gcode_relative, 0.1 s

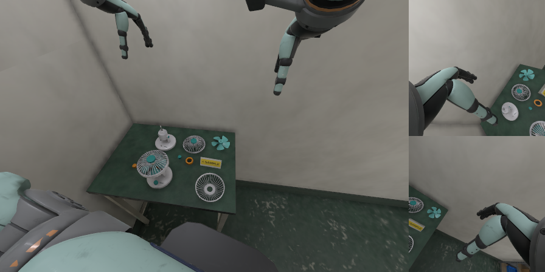R 398 10 533, 0 -1 -100, 100 0 0, 81, tips 13 -10 103, 18 89 104, 3 90 105. L 417 374 543, 1 -1 -100, -100 0 -1, 81, tips 13 10 103, 18 -89 104, 3 -90 105. Base. Camera 84 44 665, 62 26 -74, 38 -93 -1

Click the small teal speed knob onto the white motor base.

T1 G91 G1 X1.2 Y-4.0 Z-0.3 A0.2 B0.1 C0.0 S80.6
T2 G91 G1 X1.2 Y-4.0 Z0.7 A0.2 B0.1 C0.0 S80.6
M100 (base) 1.0 -2.1 -0.2
